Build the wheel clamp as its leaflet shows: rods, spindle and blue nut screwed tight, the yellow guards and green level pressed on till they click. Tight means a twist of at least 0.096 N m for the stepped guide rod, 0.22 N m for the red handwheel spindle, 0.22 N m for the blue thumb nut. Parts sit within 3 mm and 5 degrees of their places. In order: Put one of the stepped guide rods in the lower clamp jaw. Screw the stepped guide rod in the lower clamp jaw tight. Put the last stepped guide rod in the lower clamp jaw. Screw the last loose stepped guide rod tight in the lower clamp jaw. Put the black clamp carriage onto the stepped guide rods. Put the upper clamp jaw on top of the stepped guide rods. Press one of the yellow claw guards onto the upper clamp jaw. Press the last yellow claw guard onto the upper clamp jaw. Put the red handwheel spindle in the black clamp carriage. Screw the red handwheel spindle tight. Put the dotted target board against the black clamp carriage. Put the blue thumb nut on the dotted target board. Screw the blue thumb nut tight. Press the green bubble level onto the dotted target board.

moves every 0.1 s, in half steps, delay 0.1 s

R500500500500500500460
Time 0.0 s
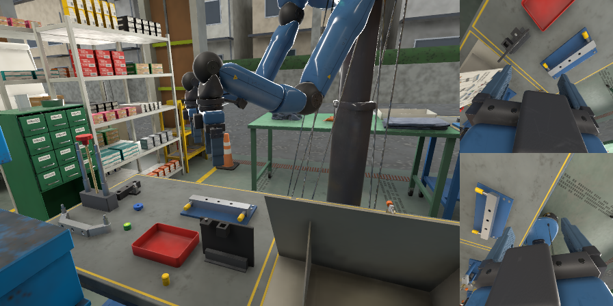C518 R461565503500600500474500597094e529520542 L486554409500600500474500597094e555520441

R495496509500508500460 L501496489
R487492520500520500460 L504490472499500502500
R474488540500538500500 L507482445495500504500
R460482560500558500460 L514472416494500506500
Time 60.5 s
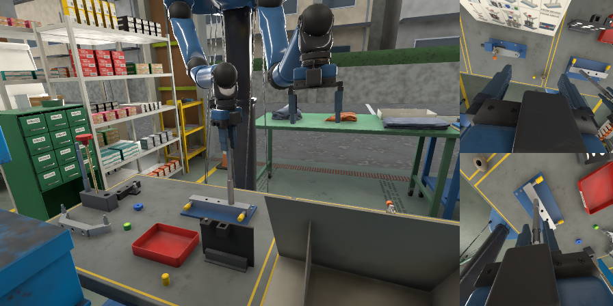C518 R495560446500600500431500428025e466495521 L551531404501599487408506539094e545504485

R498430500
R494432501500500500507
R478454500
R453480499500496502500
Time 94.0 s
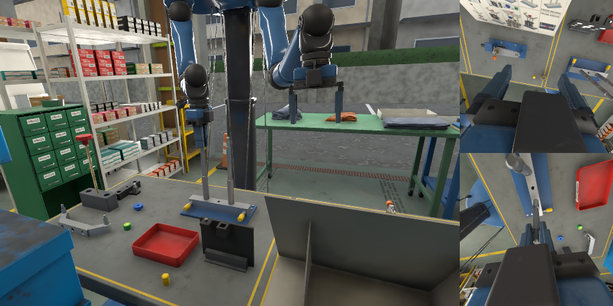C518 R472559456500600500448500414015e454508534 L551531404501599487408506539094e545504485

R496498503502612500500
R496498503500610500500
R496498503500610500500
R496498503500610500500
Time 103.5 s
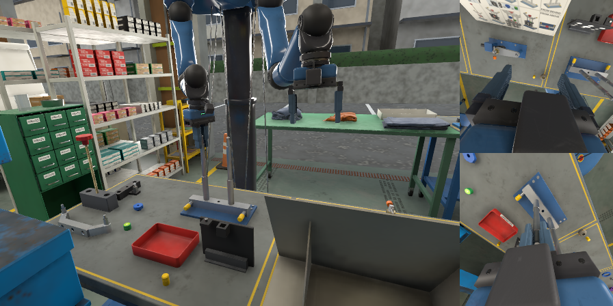C518 R472560456500600500577500564016e454508534 L551531404501599487408506539094e545504485

R500500498498500500515
R500500498498500500509
hold
hold
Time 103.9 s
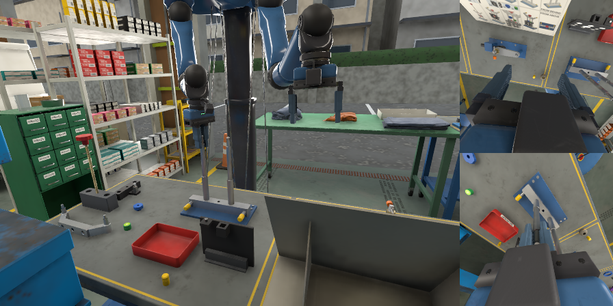C518 R472560456500600500577500564023e454508534 L551531404501599487408506539094e545504485

hold
R500498502
R500492502
R500472502
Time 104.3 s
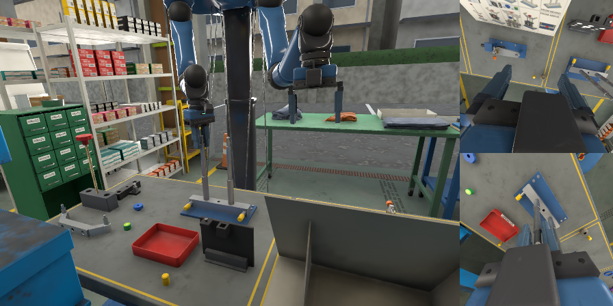C518 R472560456500600500577500564025e454508534 L551531404501599487408506539094e545504485

R500448500
R500432500
R496432503500498500520
R487446510494494499500
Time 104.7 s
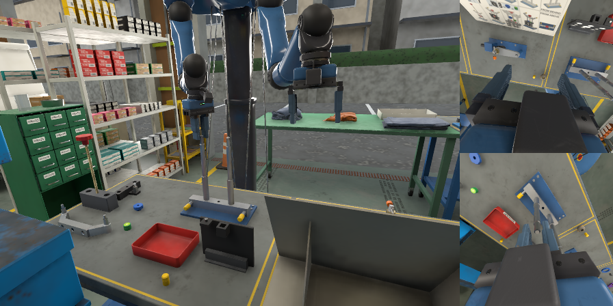C518 R472550456500600499577500564025e454508533 L551531404501599487408506539094e545504485

R476468516488486498500
R461494521488476498500
R443516523492466499500
R421540527496452501500
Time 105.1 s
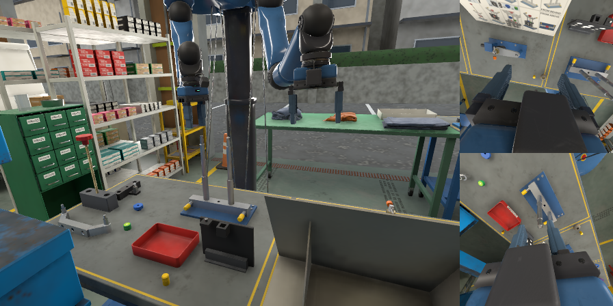C518 R467542459502600492570504572045e451511538 L551531404501599487408506539094e545504485

R403556528498442502500
R395566529499436504500
R396568531501434504500
R400568532501436504500
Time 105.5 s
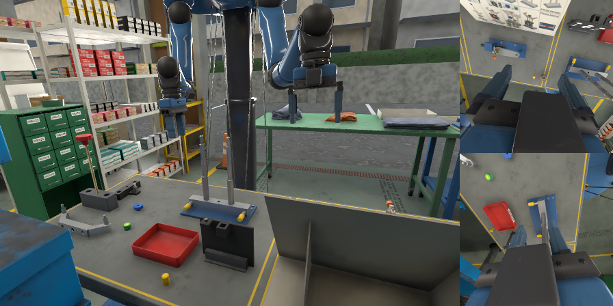C518 R450552464504600491541507591045e443516548 L551531404501599487408506539094e545504485

R403566536501438504500
R405566540501438506500
R407564539501438506500
R409566541501438506500
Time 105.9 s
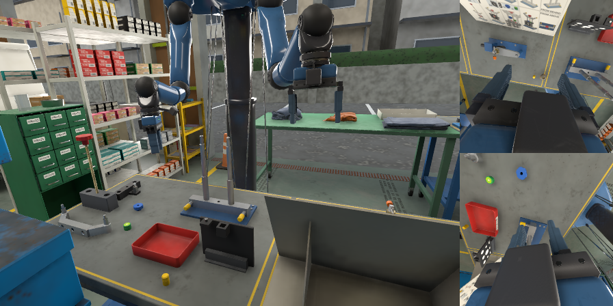C518 R428567472505600494493507600045e437518555 L551531404501599487408506539094e545504485

R410566545501438506500
R410566547503438506500
R413564549503438506500
R415564548501438506500
